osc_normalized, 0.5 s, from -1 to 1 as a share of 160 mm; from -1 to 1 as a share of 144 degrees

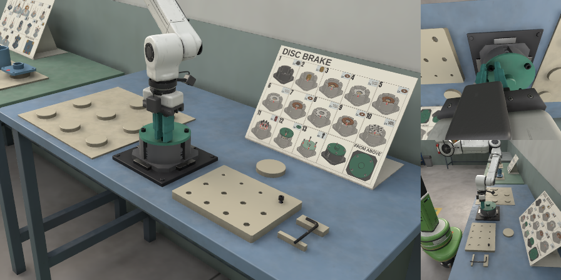R 608 -194 98, 0 0 -100, -13 99 0, 18. Base. Camera -156 -1061 641, 66 61 -43, 69 -73 3

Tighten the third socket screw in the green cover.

[0.002, -0.001, 0.000, 0.001, 0.000, 0.416, 0.62, 0.000, 0.000, 0.000]
